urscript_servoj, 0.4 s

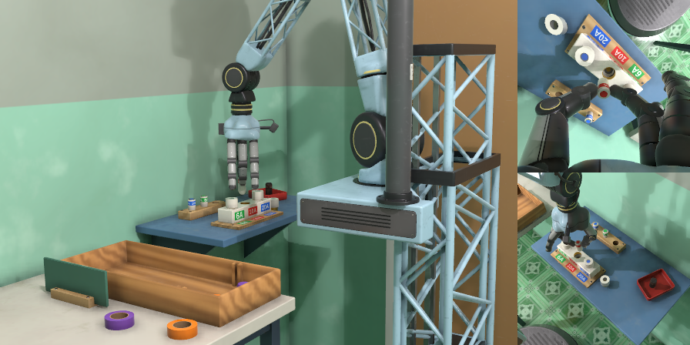R joints 26 10 28 134 -8 37 -120, 497 0 123, 2 0 -100, -62 78 -1, 17, tips 0 -21 175, 30 99 174, 0 19 178, -30 98 176. Torso joints 462. Base. Camera -644 1536 444, 57 -81 -16, -82 -57 -2
servoj([0.4596, 0.1721, 0.4940, 2.3356, -0.1403, 0.6440, -2.0997])
rq_move(227)
set_thumb([0.000, -0.021, 0.175])
set_index([0.030, 0.099, 0.174])
set_middle([0.000, 0.019, 0.178])
set_ring([-0.030, 0.098, 0.176])
set_torso([0.462])
set_base([0.000, 0.000, 0.0000])

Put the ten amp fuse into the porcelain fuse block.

servoj([0.4510, 0.1806, 0.4933, 2.3679, -0.1474, 0.6124, -2.0842])
rq_move(251)
set_thumb([0.000, -0.013, 0.173])
set_index([0.030, 0.094, 0.176])
set_middle([0.000, 0.005, 0.172])
set_ring([-0.030, 0.096, 0.176])
